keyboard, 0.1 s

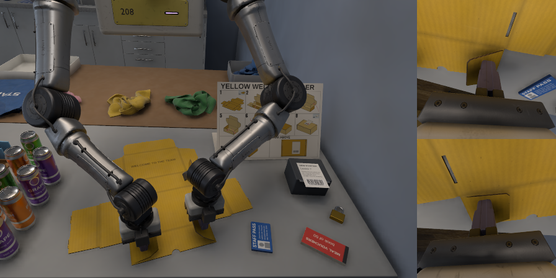R -140 644 400, 0 100 0, 95 0 31, 0. L 19 619 454, 0 100 0, 95 0 32, 0. Base. Camera 664, 3 59 81, 100 -6 0

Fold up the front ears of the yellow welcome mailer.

R> a7 r17 s2 L> a2 f6 s1
